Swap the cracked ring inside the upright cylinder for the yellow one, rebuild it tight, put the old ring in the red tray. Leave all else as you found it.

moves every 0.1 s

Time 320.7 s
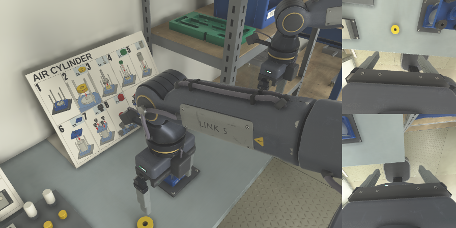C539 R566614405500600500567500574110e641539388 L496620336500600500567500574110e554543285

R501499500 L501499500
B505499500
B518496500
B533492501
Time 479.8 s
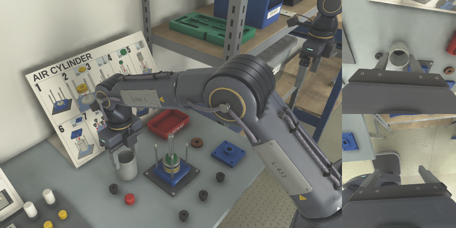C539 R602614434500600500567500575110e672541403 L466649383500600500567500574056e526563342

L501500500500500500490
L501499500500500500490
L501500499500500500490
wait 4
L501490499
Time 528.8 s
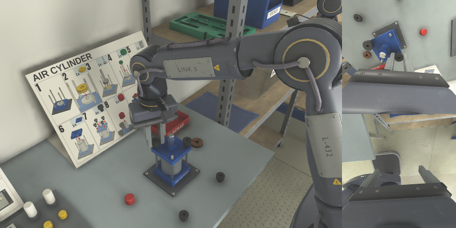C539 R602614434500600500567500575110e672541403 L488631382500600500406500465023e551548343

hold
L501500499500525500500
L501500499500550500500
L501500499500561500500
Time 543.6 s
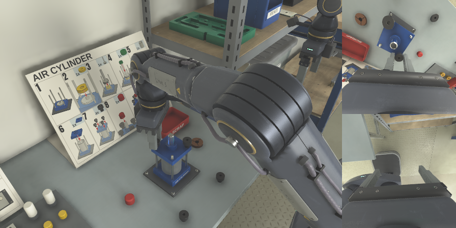C539 R602614434500600500567500575110e672541403 L488632382500600500470500405024e527553317

hold
hold
L501500499500500500514
L501500499500500500506
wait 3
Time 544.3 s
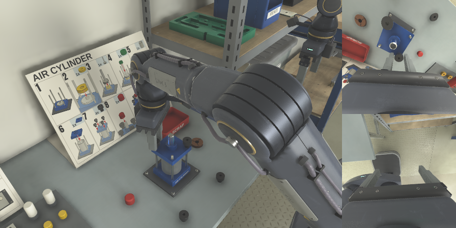C539 R602614434500600500567500575110e672541403 L488632382500600500469500405034e527553317

hold
L500499500500496500500
L500499500500475500500
L500499499500452500500
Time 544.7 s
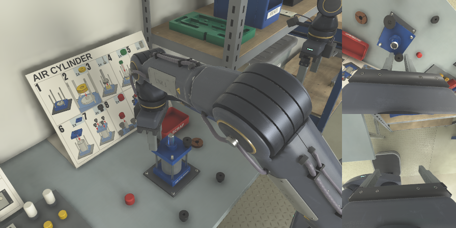C539 R602614434500600500567500575110e672541403 L488632382500600500483500402030e527553317

L501499499500441500500
L501499500500439500500
L501499500500438500500
L501499500500438500500
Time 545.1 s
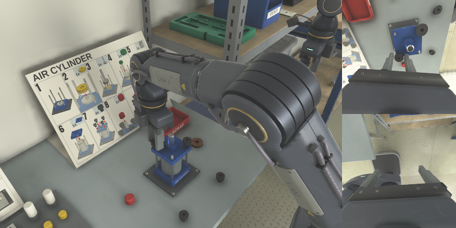C539 R602614434500600500567500575110e672541403 L488632382500600500565500424030e530551320

L501499499500438500500
L500499499500439500500
L500499499500440500500e511496511
L501500500500438500500
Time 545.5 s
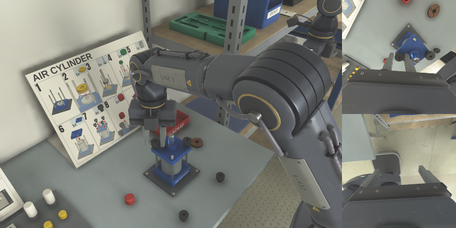C539 R602614434500600500567500575110e672541403 L488632382500600500600500504030e534549324

L501499500500439500500
L501499499500439500500
L500499499500439500500
L501500499500439500500
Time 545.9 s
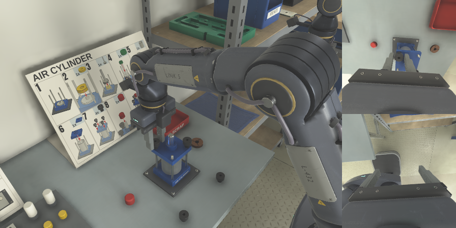C539 R602614434500600500567500575110e672541403 L488632382500600500560500580030e538548328

L500499499500439500500
L501499499500439500500
L501499500500439500500
L501500500500439500500
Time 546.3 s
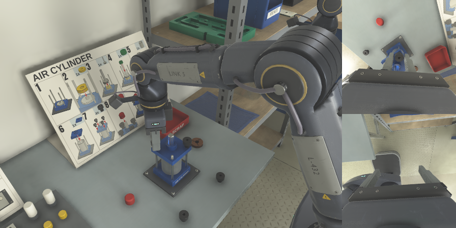C539 R602614434500600500567500575110e672541403 L488632382500600500475500597030e542547332

L500499499501438500500
L500499499501438500500
L501500499500439500500
L501500500500439500500
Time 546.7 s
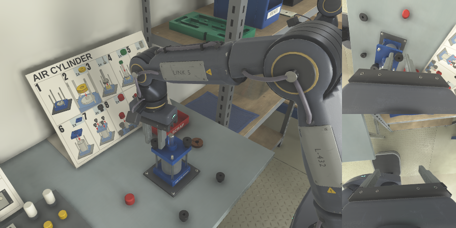C539 R602614434500600500567500575110e672541403 L488632382500600500408500540030e546547337

L501499499500440500500
L501499499500443500470
L500499499500464500500
L500499500500487500500
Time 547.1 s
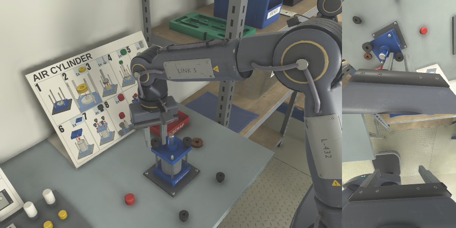C539 R602614434500600500567500575110e672541403 L488632382500600500406500467026e550548342

L500499499
L501499499500505500500
L501500499500526500500
L501500499500548500500
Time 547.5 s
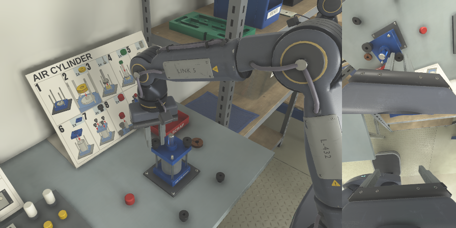C539 R602614434500600500567500575110e672541403 L488632382500600500402500479023e550547341

L501500499500558500500
L501500499500562500500
L501500499500561500500
L501500499500562500500
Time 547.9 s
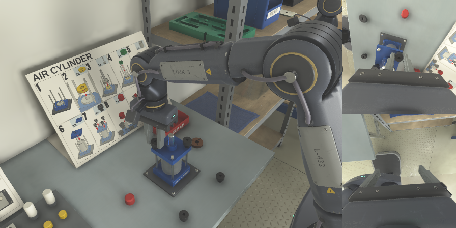C539 R602614434500600500567500575110e672541403 L488632382500600500421500562023e545547335

L501500499500561500500
L501500499500562500500
L501500499500561500500
L501500499500562500500
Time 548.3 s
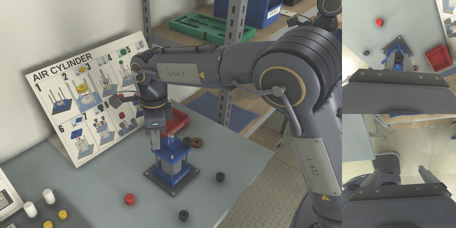C539 R602614434500600500567500575110e672541403 L488632382500600500499500600023e541547330

L501500499500561500500
L501500499500561500500
L501500499500561500500
L501500499500562500500
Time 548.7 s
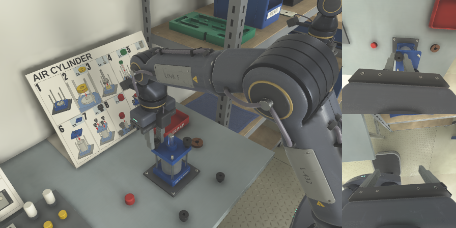C539 R602614434500600500567500575110e672541403 L488632382500600500577500564023e537548326

L501500499500562500500
L501500499500562500500
L501500499500563500500
L501500500500563500500
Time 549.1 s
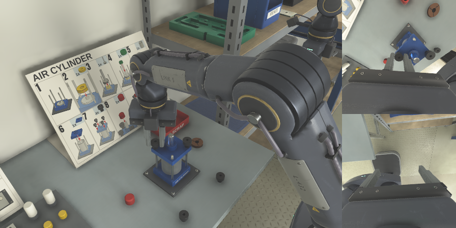C539 R602614434500600500567500575110e672541403 L488632382500600500598500480025e533550322

L501500500500563500500
L501500499500562500500
L501500499500563500500
L501500499500557500500
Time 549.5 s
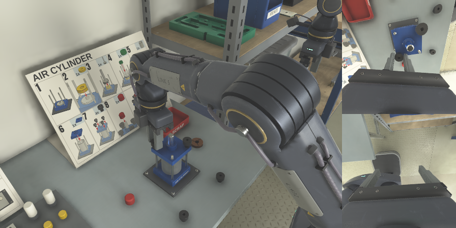C539 R602614434500600500567500575110e672541403 L488632382500600500545500411024e529552319

L501500499500537500500
L501500499500516500500e500499501
hold
hold
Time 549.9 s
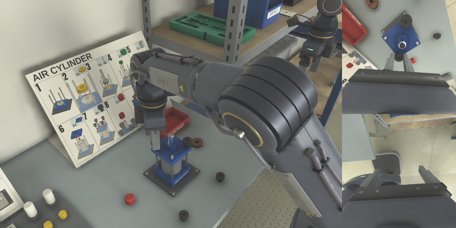C539 R602614434500600500567500575110e672541403 L488632382500600500513500401023e529552319

L501500499500510500500
L501500499500518500500
L501500499500514500500
hold
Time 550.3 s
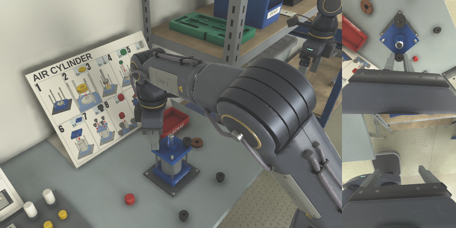C539 R602614434500600500567500575110e672541403 L488632382500600500498500400024e528552318

hold
L501499499500502500515
L501499499500501500506
hold
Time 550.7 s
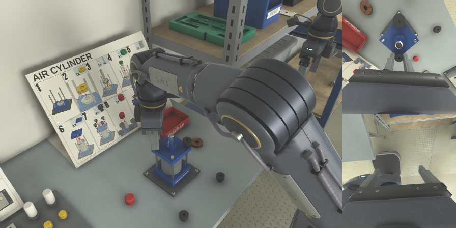C539 R602614434500600500567500575110e672541403 L488632382500600500497500400029e528552318

hold
L500499500
hold
hold
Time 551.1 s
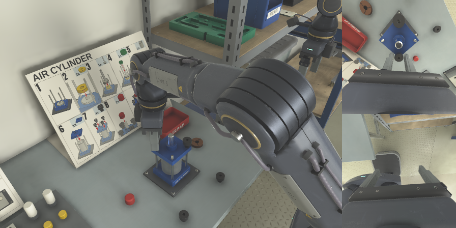C539 R602614434500600500567500575110e672541403 L488632382500600500496500400030e528552318

hold
L501490499
L501480498500499500500
L504474493500492500500
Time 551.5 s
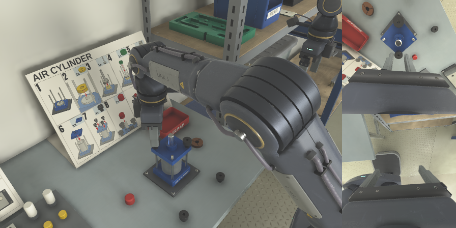C539 R602614434500600500567500575110e672541403 L488627381500600500498500400030e529551317

L507475487500481500506
L512484477500467500500
L516497469500455500500
L518508464500447500500
